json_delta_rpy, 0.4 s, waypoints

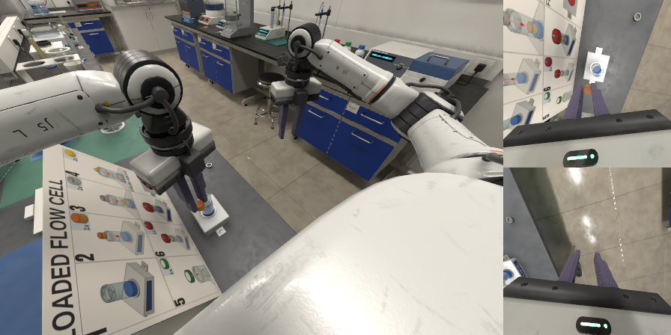R 460 -439 940, 0 0 -100, -38 -93 0, 35. L 383 -80 958, -1 0 -100, 35 -94 -1, 20. Base. Camera 134 -47 1308, 54 -40 -74, -60 -80 0

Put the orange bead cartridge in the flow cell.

{"right": {"position": {"x": 0.1, "y": -0.1, "z": -0.2}, "rotation": {"roll": 0.1, "pitch": -0.1, "yaw": 0.5}}, "left": {"position": {"x": 40.9, "y": -22.0, "z": -24.5}, "rotation": {"roll": -0.2, "pitch": -0.3, "yaw": -0.7}, "grip": 0.14}}
